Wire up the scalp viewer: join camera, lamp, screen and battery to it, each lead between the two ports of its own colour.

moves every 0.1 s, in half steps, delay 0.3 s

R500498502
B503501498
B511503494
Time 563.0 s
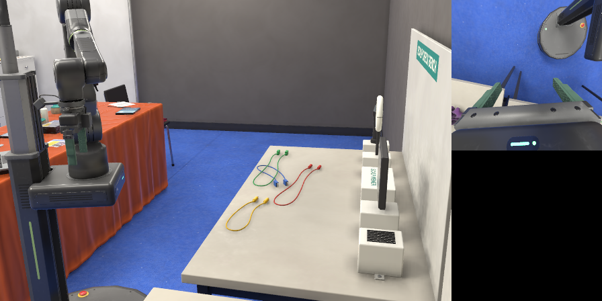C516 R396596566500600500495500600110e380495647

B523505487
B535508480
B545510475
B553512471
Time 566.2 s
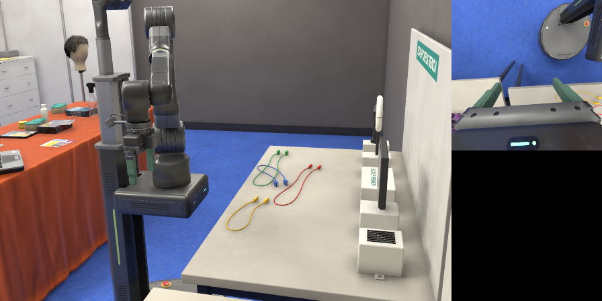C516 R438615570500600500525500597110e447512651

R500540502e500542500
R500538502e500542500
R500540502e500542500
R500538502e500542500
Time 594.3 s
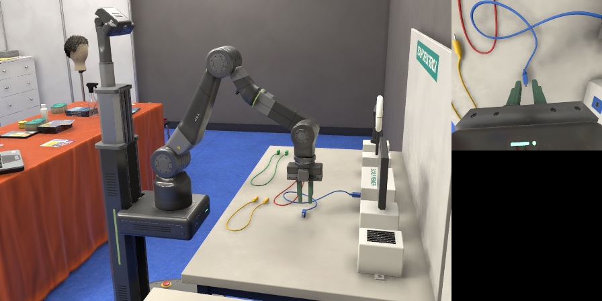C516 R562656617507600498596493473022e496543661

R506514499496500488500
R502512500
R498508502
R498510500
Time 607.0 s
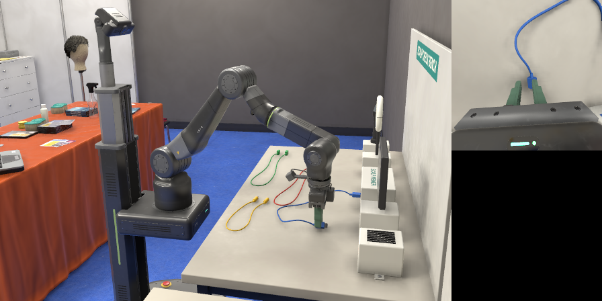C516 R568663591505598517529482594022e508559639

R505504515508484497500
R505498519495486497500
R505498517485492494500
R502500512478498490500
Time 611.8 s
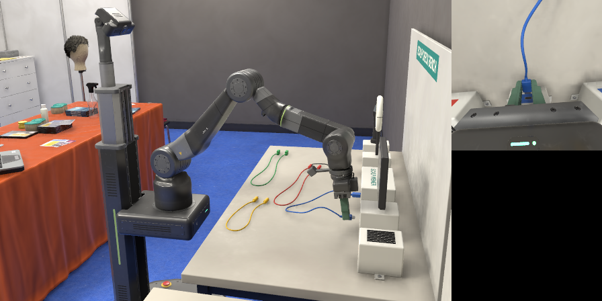C516 R588657589514599496527500596019e514561645

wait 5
R502496500
R508496499
R510498498
R510498498
R510498498
R512498498
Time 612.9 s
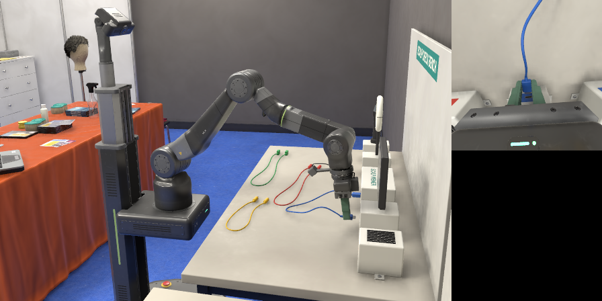C516 R589657588514599496527500596019e515562644

R513498496
R513498496
R515498495
R519498495
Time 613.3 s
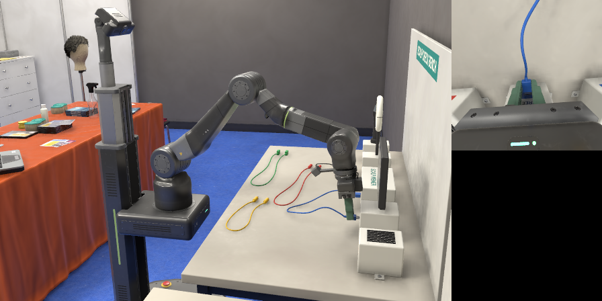C516 R592657588513599496527500596019e517564644

R521498492
R523498492
R523498492
hold
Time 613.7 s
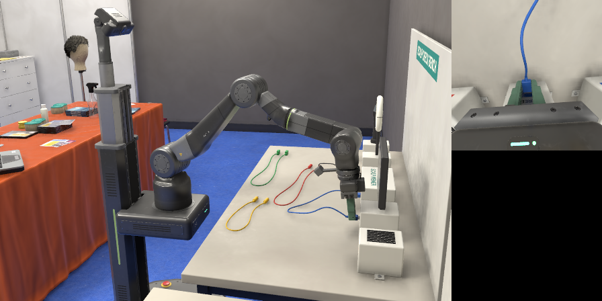C516 R593657588511599497527500596019e518567643

R512498496
R506498497
R502498498
R498498500
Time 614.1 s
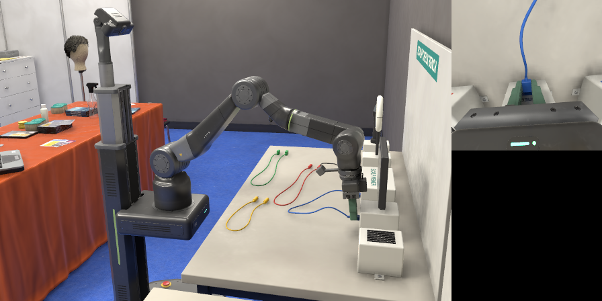C516 R594657587511599497527500596019e519567643

hold
hold
R500498500500502498514
hold
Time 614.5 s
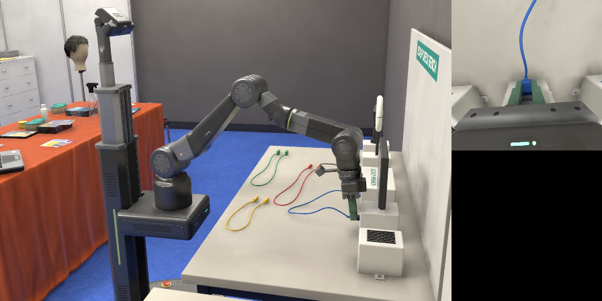C516 R594657587513599496527500596019e518566643

hold
hold
hold
hold
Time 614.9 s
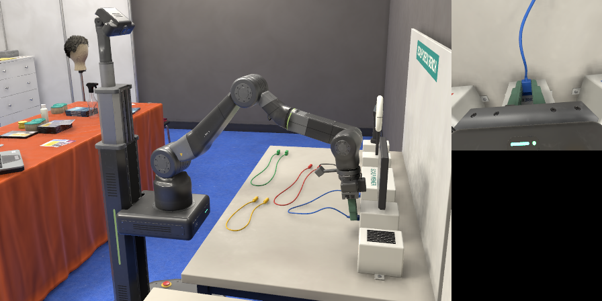C516 R594657587514599496528500596019e518565643

hold
hold
R494478503
R492458512500496500496
R494456546500488500500
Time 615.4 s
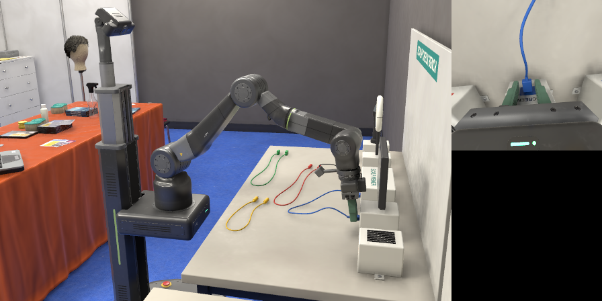C516 R594656587514599496528500596033e518565643

R498472584500478500500
R501488611500472500500
R501498624500468500500
R502502630500466500500
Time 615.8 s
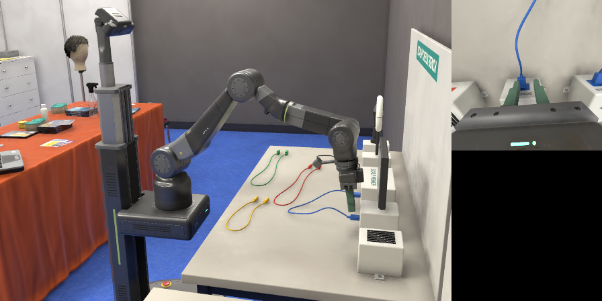C516 R593650596514599498519500598029e514559649

R502504632500466500500
R502504630500466500500
R502504630500466500500
R502504630500466500500
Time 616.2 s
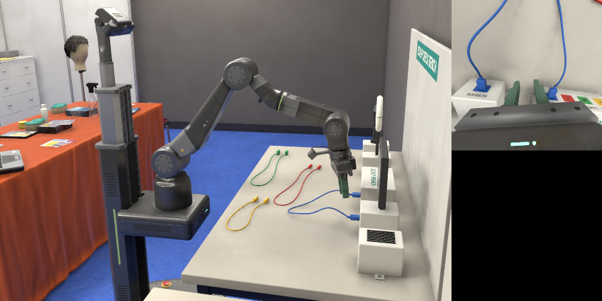C516 R593650623515599501495500600029e511552662

R502502630500466502500
R503504627500466500500
R501504628502466500500
R502504630502466500500
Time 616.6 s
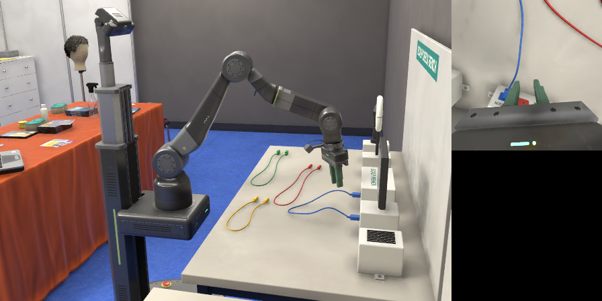C516 R594651651513599504470501595029e508548674

R502504630500466500500
R501504628500466500500
R501504628502466500500
R501504628502466500500
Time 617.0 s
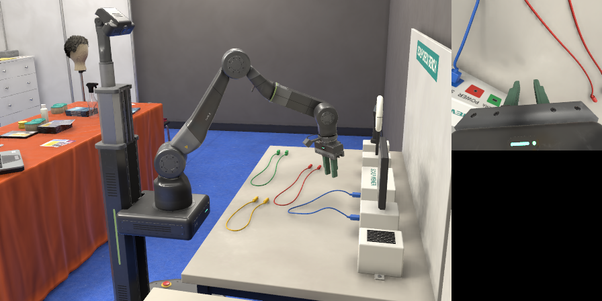C516 R594652679512599507447501585029e508547686

R501504626500466500500
R499502626500466500500
R501502624502466500500
R500502609502470500500
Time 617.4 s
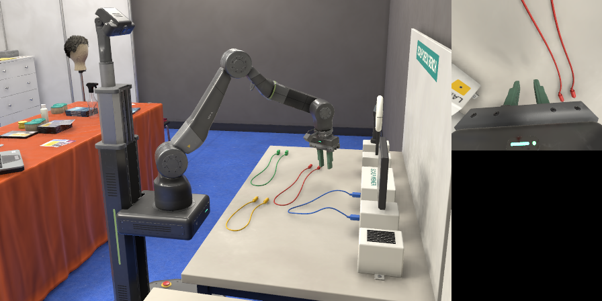C516 R594653706510599509427501569029e508549697

R499502589502476500500
R500502561502484500500
R500500536500490500500
R499498518500494500500
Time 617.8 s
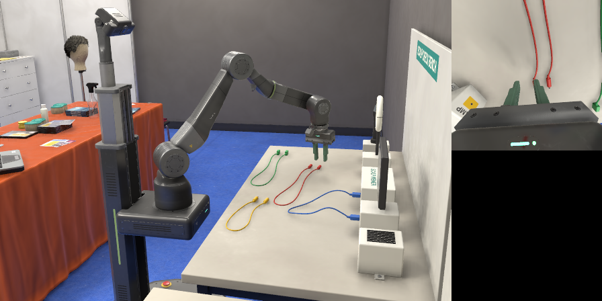C516 R594655732507599512413500550029e509553708

R498498511
R499498504
hold
hold
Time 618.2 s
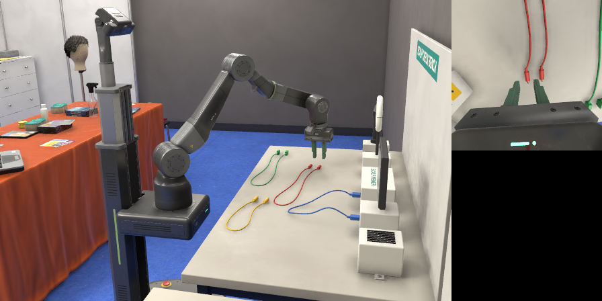C516 R595655735506599512411500546029e510554711

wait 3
R497498496
hold
R497498496
hold
hold
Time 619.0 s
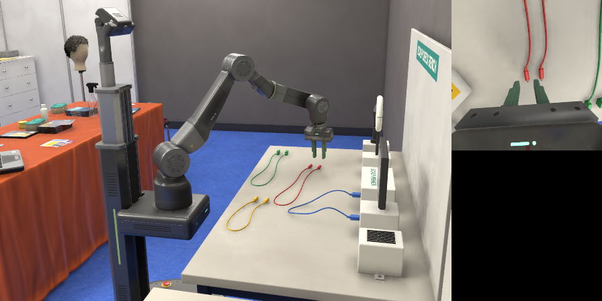C516 R595655735507599512411500546029e510554710

R498512498500496500500
R498530500500494500500
R498542500500494500500
R498544500500496500500
R498534498
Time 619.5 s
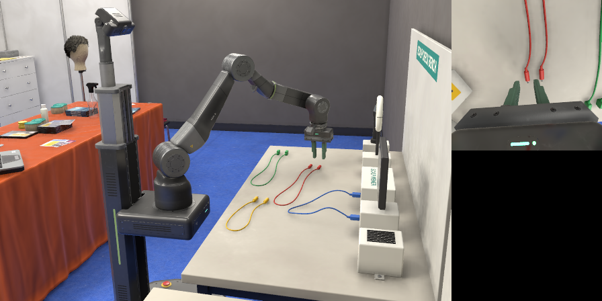C516 R595658735506599512410500544029e511555711

R500522498
R498512498
R498508498
hold
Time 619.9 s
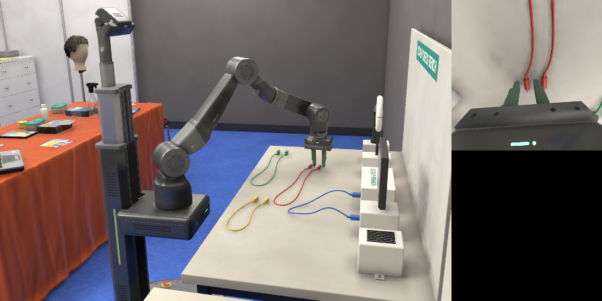C516 R595666735506599512410500543029e514558712

hold
R498496498502500500471
hold
hold
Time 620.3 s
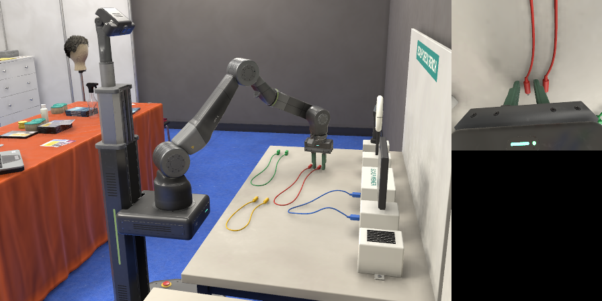C516 R595667735506599512410500543029e515559712

hold
hold
hold
hold
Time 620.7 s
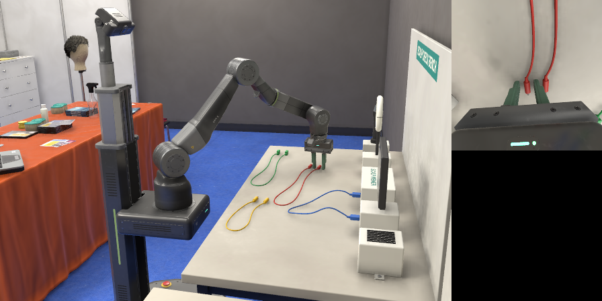C516 R595667735506599513410500543016e514559712

hold
R498478500
R500454498
R498428488500504498500
R497418472500512500500
R497432436500530500500
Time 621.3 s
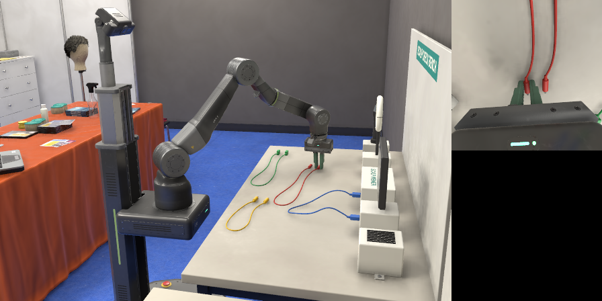C516 R595662735506599513410500543012e513557711

R500458401500546500500
R498480379500556500500
R499494372500560500500
R498500370498562500500
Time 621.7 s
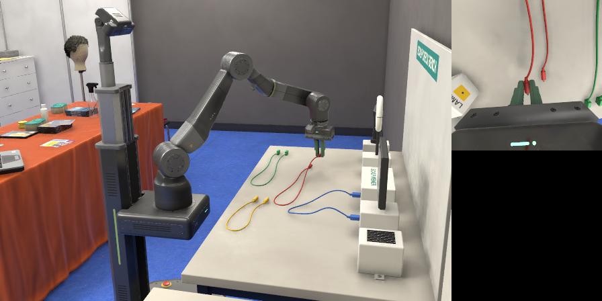C516 R595650726508599512417500556012e507550704

R498498368498562500500
R496498369500562500500
R496500369500562500500
R496500369500562500500
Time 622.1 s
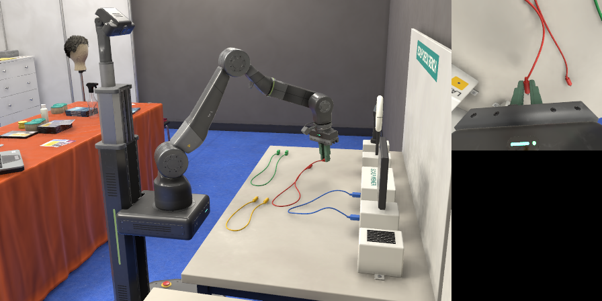C516 R595648699512599507450500587012e506547693

R496500371498560500500
R499502372498558500500
R505510384500554500500
R517528418500536500500
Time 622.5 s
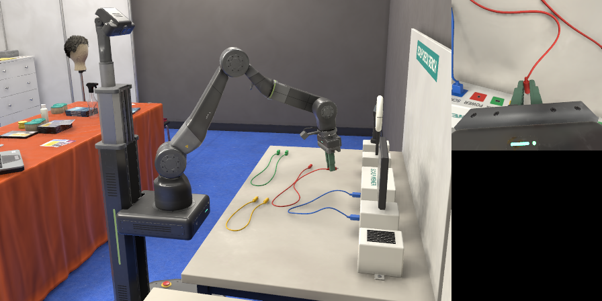C516 R595649671514599502494499600012e507547682

R529542457498516500500
R532536483
R525518492
R515504495
